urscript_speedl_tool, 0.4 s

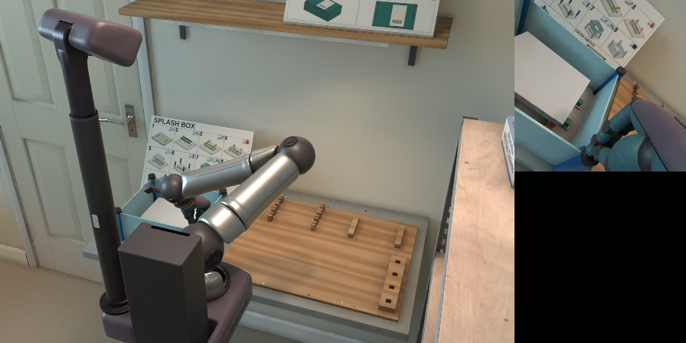R -208 1041 1371, 0 100 0, 35 0 94, 0, tips 15 50 122, 23 46 124, 6 48 124, -10 42 57, -21 42 52. Base. Camera 1202, 0 53 85, 100 1 0

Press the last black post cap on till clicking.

speedl(in_tool([0.000, -0.003, -0.028, 0.00, 0.00, 0.00]), a=5)
rq_move(255)
set_thumb([-0.019, -0.127, 0.056])
set_index([0.022, 0.083, 0.032])
set_middle([0.003, 0.085, 0.032])
set_ring([0.001, 0.000, 0.010])
set_little([0.002, -0.003, 0.014])
set_base([0.000, 0.000, 0.000])
